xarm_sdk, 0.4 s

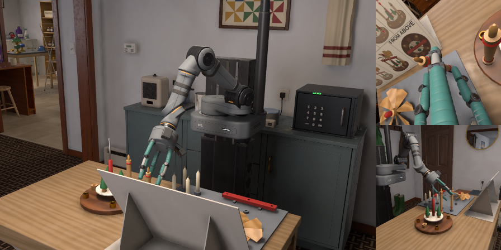R 672 57 131, 75 15 -64, 18 -98 -1, 56. Base. Camera 1651 778 675, -83 -48 -27, -51 86 2
arm.set_servo_cartesian([671.8, 57.0, 131.3, -179.2, -50.1, 10.0])
arm.set_gripper_position(374)
base.move(0.0, 0.0, 0.0)

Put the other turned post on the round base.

arm.set_servo_cartesian([700.2, 62.4, 107.3, -179.3, -50.2, 10.0])
